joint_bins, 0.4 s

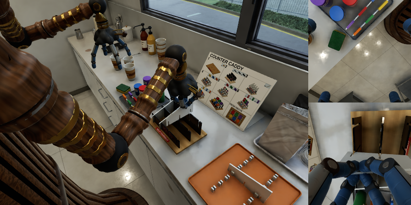R joints -45 13 21 100 -9 -100 -112, 614 15 1055, 21 1 -98, -68 72 -14, 4, tips 0 -12 178, 11 -1 177, -2 12 177, -12 2 178. L joints -80 -54 82 127 57 -105 115, 443 465 1182, 0 0 -100, 0 -100 0, 195, tips 0 110 179, 110 0 179, 0 -110 179, -110 0 179. Torso joints 667. Base. Camera 174 -486 1641, 36 67 -65, 84 -54 -9

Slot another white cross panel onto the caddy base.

129 124 126 111 130 148 132 0 128 128 128 128 128 128 128 128 128 128 127 128 128 128 128 128 128 128 128 255 128 128 128 128 128 128 128 128 128 128 128 128 128 128 128 128
